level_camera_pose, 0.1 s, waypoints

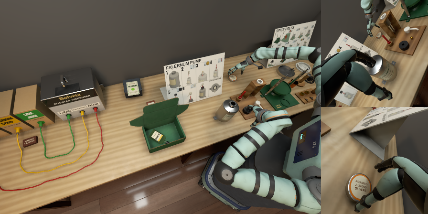R 614 856 819, 0 100 0, -100 0 -7, 81, tips 13 -10 103, 18 89 104, 3 90 105. L 499 695 358, 0 100 1, -6 1 -100, 72, tips 13 3 104, 18 -81 105, 3 -82 105. Base. Camera 1797, 4 86 51, 100 -5 0
R654714455500600500400500493081t500500500i500500500m500500500 L625674340500600501494501400072t500500500i500500500m500500500 B500500500

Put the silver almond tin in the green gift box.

R654718455500600500400500492081 L625674340500600500494500400072t500501500
